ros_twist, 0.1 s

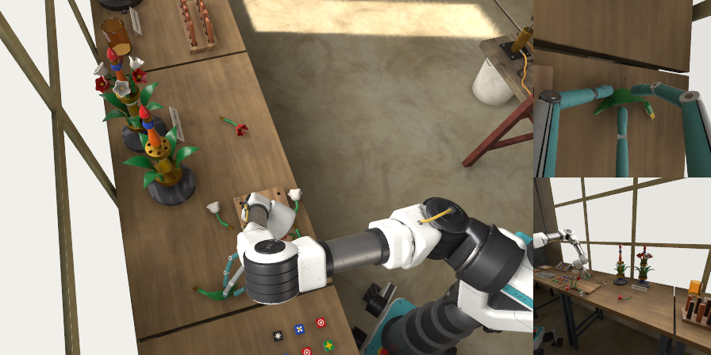R 334 -570 28, 67 -10 -74, 36 -82 44, 30, tips 0 -21 200, 19 10 199, -18 11 200. Base. Camera 535 -295 1289, -40 -29 -87, -60 80 1

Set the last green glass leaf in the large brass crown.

twist: {linear: {x: 0.000, y: 0.000, z: 0.000}, angular: {x: 0.00, y: 0.00, z: 0.00}}
gripper: {position: 0.030}
thumb: {thumb_x: 0.000, thumb_y: 0.000, thumb_z: 0.000}
index: {index_x: 0.000, index_y: 0.000, index_z: 0.000}
middle: {middle_x: 0.000, middle_y: 0.000, middle_z: 0.000}
cmd_vel: {linear: {x: 0.000, y: 0.000}, angular: {z: 0.00}}
